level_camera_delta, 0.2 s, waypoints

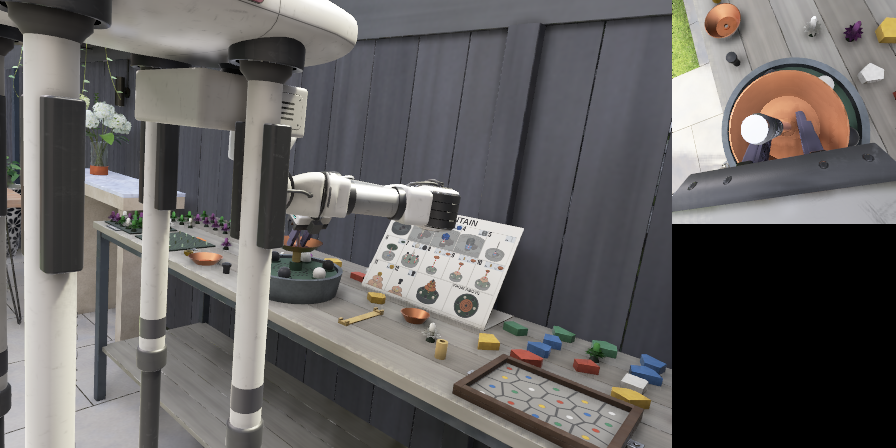R -82 304 1349, -33 84 42, 79 0 62, 34. Base. Camera 446, 2 17 98, 99 -11 0

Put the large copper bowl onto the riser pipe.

R514484486500500500500 B500500500
